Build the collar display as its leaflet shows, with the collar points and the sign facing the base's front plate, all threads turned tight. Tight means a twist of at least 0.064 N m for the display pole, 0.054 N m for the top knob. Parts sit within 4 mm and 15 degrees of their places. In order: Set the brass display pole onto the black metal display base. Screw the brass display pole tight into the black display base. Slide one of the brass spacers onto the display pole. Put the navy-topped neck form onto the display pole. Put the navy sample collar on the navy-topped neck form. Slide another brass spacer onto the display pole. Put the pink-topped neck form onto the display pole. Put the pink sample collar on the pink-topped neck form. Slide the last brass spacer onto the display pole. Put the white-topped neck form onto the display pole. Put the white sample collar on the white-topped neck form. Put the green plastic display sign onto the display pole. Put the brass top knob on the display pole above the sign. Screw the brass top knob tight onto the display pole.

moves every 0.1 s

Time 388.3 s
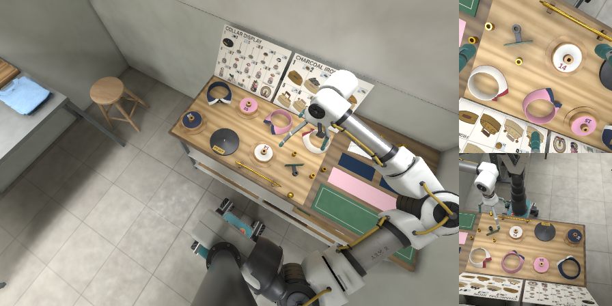C568 R577680340500600500419500559175t500404700i583548700m417548700e622621261

R498499500
B500503500
B500510501
B500519502
R495499502 B500529503
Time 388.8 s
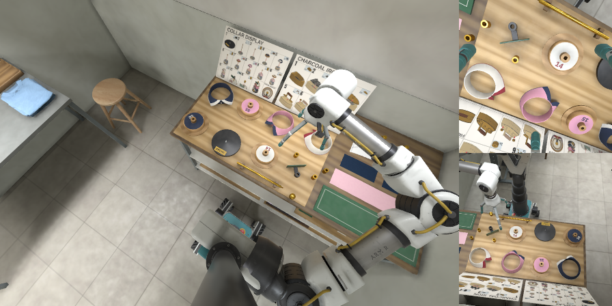C568 R575681341499600500419499559175t500404700i583548700m417548700e620621262

B500539504
B500547504
B501554505
B501559506
B500563506
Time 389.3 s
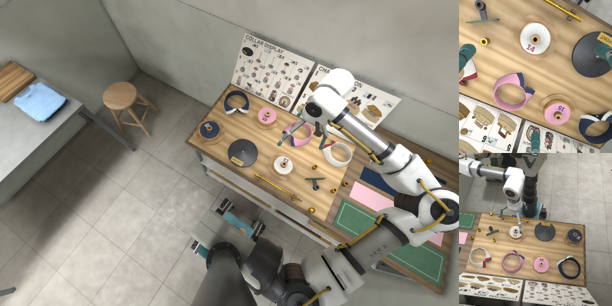C568 R575681341500600500419500559175t500404700i583548700m417548700e621620261

B500566507
B500568507
B500569507
B500568507
B501566507
